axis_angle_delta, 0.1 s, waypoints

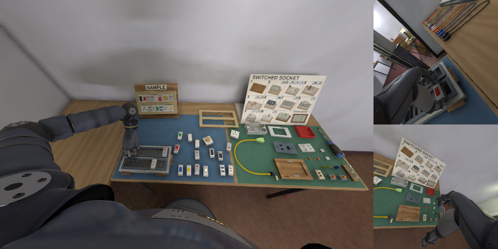R 360 -470 351, 0 0 -100, 97 -25 0, 96, tips 15 -12 123, 21 106 124, 4 106 125, -13 107 122, -28 104 102. L 341 357 43, -2 -2 -100, 99 17 -3, 42, tips 16 -18 124, 24 -75 125, 6 -75 126, -10 -42 57, -22 -41 52. Base. Camera 122 17 656, 59 14 -80, 23 -97 0

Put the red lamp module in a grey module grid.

right position: 0.0 0.1 0.0
left position: 0.0 0.0 1.0; rotation: -0.58 -0.81 -0.12 0.1; gripper: 4.8; thumb: 0.0 0.3 0.0; index: 0.0 -0.4 0.0; middle: 0.0 -0.4 0.0; ring: 0.0 0.0 0.0; little: 0.1 0.1 0.1
